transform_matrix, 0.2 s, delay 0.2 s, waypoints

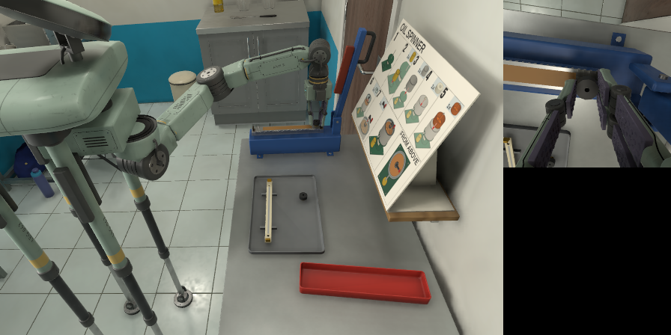R 776 263 121, 0 0 -100, 100 4 0, 24. Base. Camera 554 -779 778, -2 77 -63, 100 -4 -8
matrix: -0.039 0.999 0.001 0.776 0.999 0.039 -0.002 0.263 -0.002 0.000 -1.000 0.121; gripper: 0.024
base: 0.000 0.000 0.000

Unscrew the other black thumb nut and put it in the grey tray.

matrix: -0.810 0.587 0.002 0.776 0.587 0.810 -0.001 0.263 -0.002 0.000 -1.000 0.122; gripper: 0.021
